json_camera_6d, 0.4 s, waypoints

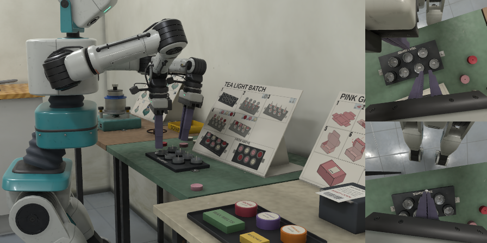R -82 81 1700, 0 98 18, -17 -17 97, 1. L 3 56 1783, -18 98 11, -31 -16 94, 17. Base. Camera 1242, -1 -98 -18
{"right": {"position": [-0.082, 0.081, 1.700], "rotation": [-0.985, 0.034, -0.168, -0.171, -0.175, 0.970], "gripper": 0.001}, "left": {"position": [0.003, 0.056, 1.783], "rotation": [-0.934, -0.129, -0.334, -0.312, -0.162, 0.936], "gripper": 0.017}, "base": [0.000, 0.000, 0.000]}

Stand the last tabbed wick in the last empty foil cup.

{"right": {"position": [-0.036, 0.078, 1.703], "rotation": [-0.987, 0.031, -0.155, -0.158, -0.175, 0.972], "gripper": 0.000}, "left": {"position": [0.006, 0.039, 1.885], "rotation": [-0.861, -0.080, -0.503, -0.489, -0.148, 0.860], "gripper": 0.047}, "base": [0.000, 0.000, 0.000]}
